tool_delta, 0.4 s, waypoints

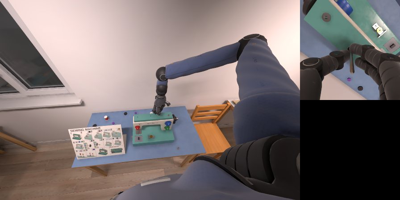R 79 686 539, 0 100 -1, -69 -1 -72, 2, tips 0 -10 176, 15 8 176, -15 21 178. Base. Head -20 45. Camera 1744, 0 71 70, 100 0 0

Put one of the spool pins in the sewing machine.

R501500508500500500499t500505498i500493497m500500500 B500500500 E503499
